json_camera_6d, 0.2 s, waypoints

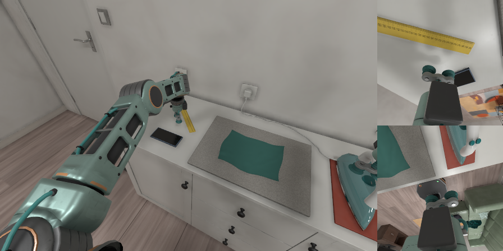R 465 124 454, 0 73 69, 88 32 -34, 40. L -56 -37 908, 0 72 69, 26 67 -70, 40. Camera 648, 0 -73 -69
{"right": {"position": [0.465, 0.124, 0.454], "rotation": [0.466, -0.608, 0.643, 0.885, 0.320, -0.338], "gripper": 0.040}, "left": {"position": [-0.056, -0.037, 0.908], "rotation": [0.966, -0.177, 0.186, 0.257, 0.669, -0.698], "gripper": 0.040}}

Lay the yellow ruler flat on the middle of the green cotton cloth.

{"right": {"position": [0.464, 0.124, 0.454], "rotation": [0.465, -0.608, 0.643, 0.885, 0.320, -0.338], "gripper": 0.040}, "left": {"position": [-0.046, -0.037, 0.908], "rotation": [0.962, -0.190, 0.195, 0.272, 0.666, -0.695], "gripper": 0.040}}
